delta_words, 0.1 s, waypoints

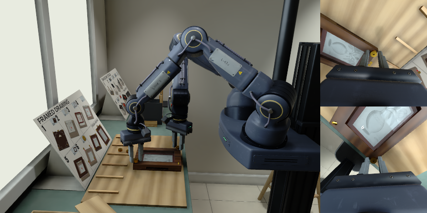R 89 495 1010, 0 100 0, -76 0 65, 26. L -87 494 889, 0 100 0, -90 0 -43, 26. Base. Camera 549, 1 30 96, 100 -2 0

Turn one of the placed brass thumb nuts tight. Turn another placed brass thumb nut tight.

R right 0 ccw 2 L down 1 ccw 2 B500500500
